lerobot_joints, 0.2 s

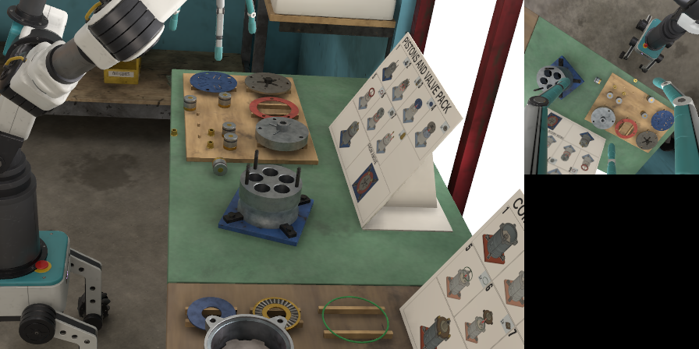R joints 161 43 -102 88 -52 115 139, 490 -181 292, 0 0 -100, 0 100 0, 175, tips 0 -96 200, 83 48 200, -83 48 200. Torso joints 121. Base. Camera 336 -1685 908, 16 83 -53, 99 -13 9
{"j1.pos": 161.4, "j2.pos": 43.1, "j3.pos": -101.8, "j4.pos": 87.8, "j5.pos": -52.4, "j6.pos": 115.1, "j7.pos": 139.2, "grip.pos": 100, "thumb_x.pos": 0.0, "thumb_y.pos": -96.2, "thumb_z.pos": 199.6, "index_x.pos": 83.2, "index_y.pos": 48.0, "index_z.pos": 199.6, "middle_x.pos": -83.2, "middle_y.pos": 48.0, "middle_z.pos": 199.6, "t1.pos": 121.1, "forward.pos": 0.0, "left.pos": 0.0, "turn_left.pos": 0.0}

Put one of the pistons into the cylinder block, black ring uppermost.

{"j1.pos": 161.3, "j2.pos": 43.9, "j3.pos": -101.8, "j4.pos": 87.9, "j5.pos": -52.6, "j6.pos": 115.2, "j7.pos": 138.7, "grip.pos": 100, "thumb_x.pos": 0.0, "thumb_y.pos": -96.2, "thumb_z.pos": 199.6, "index_x.pos": 83.2, "index_y.pos": 47.9, "index_z.pos": 199.6, "middle_x.pos": -83.2, "middle_y.pos": 47.9, "middle_z.pos": 199.6, "t1.pos": 121.0, "forward.pos": -10.4, "left.pos": 39.0, "turn_left.pos": 0.0}
